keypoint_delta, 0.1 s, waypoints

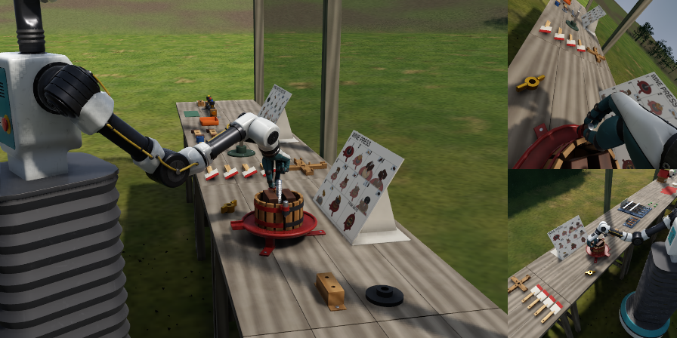R 55 532 1688, 3 100 5, 34 -5 94, 6, tips 15 34 124, 24 54 126, 6 56 126, -10 43 56, -22 41 51. Base. Camera 684, 0 28 96, 100 1 0

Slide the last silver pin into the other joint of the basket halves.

R501500500495500492501500508t500495499i500505499m500505499r501499500l500500500 B500500500
